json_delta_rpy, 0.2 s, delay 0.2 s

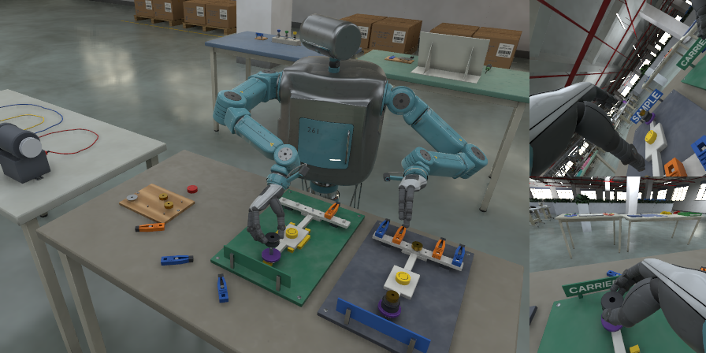R 702 -38 90, 49 41 -77, 65 -76 1, 32, tips 15 22 124, 23 69 126, 7 69 125. L 571 290 131, 70 8 -71, -71 19 -68, 96, tips 15 12 123, 21 -106 124, 4 -106 125. Base. Camera 1479 175 748, -82 -25 -51, -30 95 2

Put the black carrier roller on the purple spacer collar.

{"right": {"position": {"x": -0.2, "y": 0.4, "z": -5.3}, "grip": 0.19}}
